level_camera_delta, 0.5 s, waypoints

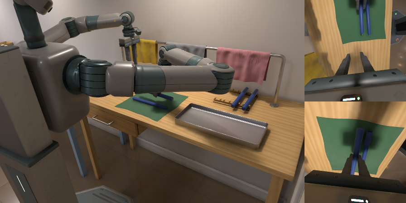R -16 561 1113, -26 94 22, -65 0 -76, 20. L -153 439 1290, 0 100 0, -60 0 -80, 40. Base. Camera 1419, -4 48 88, 100 8 0

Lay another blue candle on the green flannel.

R484533503501493500495 L500500500
